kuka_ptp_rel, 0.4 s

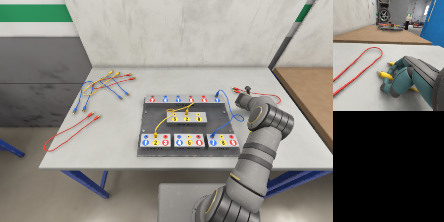R joints 34 60 16 71 88 -44 -13, 595 -356 -2, 61 -26 -75, -40 -92 -1, 3, tips 15 27 90, 15 48 91, 5 37 60. Torso joints 523. Base. Head 0 50. Camera 17 158 651, 64 0 -77, 0 -100 0

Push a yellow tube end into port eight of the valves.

PTP_REL {A1 1.20, A2 -4.85, A3 1.75, A4 1.71, A5 3.30, A6 -1.19, A7 -4.58}
GRIP(0.0)
SET_thumb({thumb_x -0.9, thumb_y -5.5, thumb_z 2.3})
SET_index({index_x -0.8, index_y 3.5, index_z 2.9})
SET_middle({middle_x 0.0, middle_y 0.2, middle_z -2.5})
